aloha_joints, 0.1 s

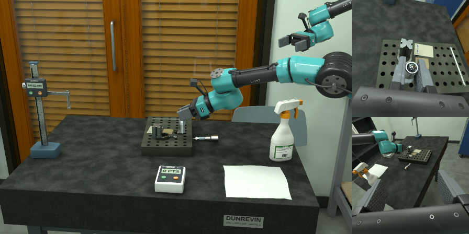R joints 19 5 108 78 48 64, 549 -334 1194, 76 62 -20, 63 -78 -2, 94. L joints -11 61 51 98 -21 69, 935 78 1000, 90 4 -44, 5 -100 0, 19. Camera 671 1413 1538, 20 -91 -38, -98 -21 0
[-0.194, 1.071, 0.886, 1.714, -0.374, 1.199, 0.21, 0.333, 0.091, 1.878, 1.359, 0.842, 1.116, 1.00]

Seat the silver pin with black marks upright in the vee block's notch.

[-0.143, 1.109, 0.800, 1.960, -0.271, 0.902, 0.00, 0.333, 0.091, 1.878, 1.359, 0.843, 1.116, 1.00]
